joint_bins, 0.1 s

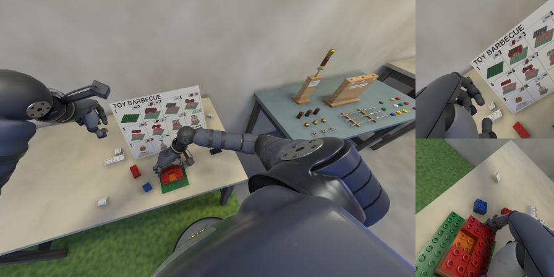R joints 28 35 -49 106 61 -63 -28, 434 -69 50, -1 2 -100, 28 96 1, 90, tips 16 -4 124, 24 101 125, 7 101 125, -10 43 56, -22 42 51. L joints 70 22 -52 112 47 -104 52, 519 40 339, 0 0 -100, -97 26 0, 12, tips 18 -28 106, 17 -66 108, 6 -44 74, -10 -40 66, -22 -39 59. Torso joints 699. Base. Head -37 53. Camera 106 -44 663, 48 -36 -80, -60 -80 0

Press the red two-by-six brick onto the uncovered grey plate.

129 128 128 129 128 127 129 200 127 113 130 128 135 127 128 134 129 128 128 128 128 128 128 128 128 128 128 128 128 128 32 128 128 128 128 128 128 128 128 128 128 128 128 128 128 128 128 128 128 128 128 128
